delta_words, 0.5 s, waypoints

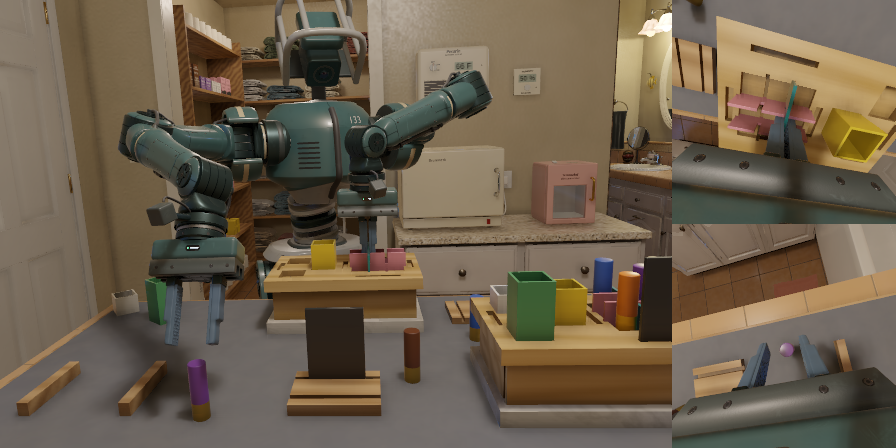R -190 242 580, -3 87 -50, -100 1 7, 41. L 53 230 924, 0 100 2, -100 0 6, 3. Base. Camera 365, -1 18 98, 100 4 0

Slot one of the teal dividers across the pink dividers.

R right 0 L down 15 tipaway 0 close 3 B500500500
